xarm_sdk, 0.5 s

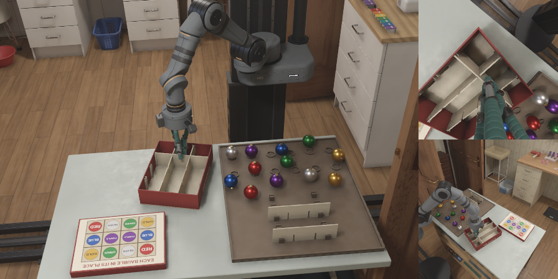R 438 -346 66, 1 0 -100, -97 25 -1, 8. Base. Camera 1797 -290 1164, -79 3 -61, 7 100 -4
arm.set_servo_cartesian([438.0, -345.9, 65.7, -179.7, 0.3, -104.2])
arm.set_gripper_position(50)
base.move(0.0, 0.0, 0.0)

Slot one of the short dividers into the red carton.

arm.set_servo_cartesian([438.1, -345.9, 62.2, -179.6, 0.2, -104.2])
arm.set_gripper_position(184)
